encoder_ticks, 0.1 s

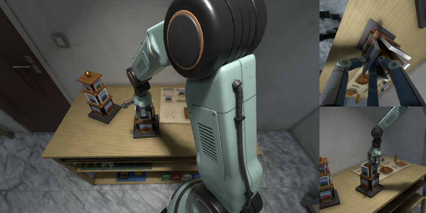R joints 1 17 113 -5 38 31, 466 -24 229, 13 -6 -99, 87 -48 14, 4, tips 0 -16 146, 6 3 146, -5 3 146. Torso joints 312. Base. Head -34 47. Camera 35 166 764, 56 -38 -73, -56 -83 0
2063,2237,3337,1994,2477,2404,4,0,-16,146,6,3,146,-5,3,146,312,0,0,2048,1661,2586

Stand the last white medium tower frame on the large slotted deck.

2061,2238,3350,1981,2450,2417,3,0,-1,139,-11,-6,134,12,-7,133,312,0,0,2048,1662,2586
